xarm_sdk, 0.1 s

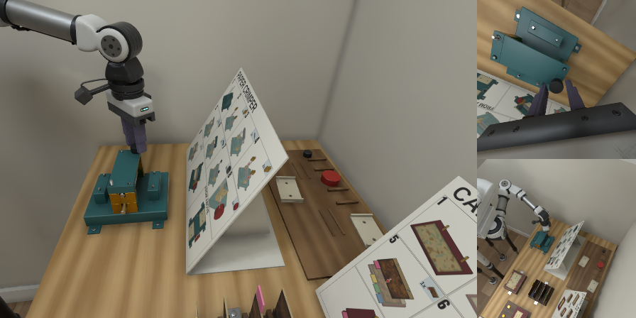R 511 211 125, 0 -1 -100, -45 89 -1, 34. Base. Camera 501 -381 480, 35 75 -57, 92 -38 7
arm.set_servo_cartesian([510.7, 211.3, 124.8, -179.6, -0.4, -153.2])
arm.set_gripper_position(265)
base.move(0.0, 0.0, 0.0)

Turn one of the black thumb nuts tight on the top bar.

arm.set_servo_cartesian([510.6, 211.4, 124.8, -179.6, -0.4, -153.2])
arm.set_gripper_position(282)
base.move(0.0, 0.1, 0.0)
